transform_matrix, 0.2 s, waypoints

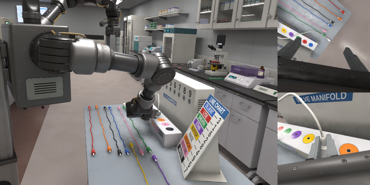R 647 -49 94, 92 22 -31, 23 -97 0, 15. L 547 307 435, 0 0 -100, 0 100 0, 110. Base. Camera -117 -952 519, 55 79 -25, 83 -56 5
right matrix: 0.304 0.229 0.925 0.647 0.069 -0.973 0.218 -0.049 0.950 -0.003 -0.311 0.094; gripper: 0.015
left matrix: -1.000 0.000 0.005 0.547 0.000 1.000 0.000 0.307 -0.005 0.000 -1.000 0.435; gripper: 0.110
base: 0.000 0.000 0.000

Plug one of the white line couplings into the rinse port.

right matrix: 0.351 0.239 0.905 0.649 0.088 -0.971 0.223 -0.048 0.932 0.001 -0.362 0.087; gripper: 0.000
left matrix: -1.000 0.000 0.000 0.553 0.000 1.000 0.000 0.307 0.000 0.000 -1.000 0.433
base: 0.001 0.000 0.001
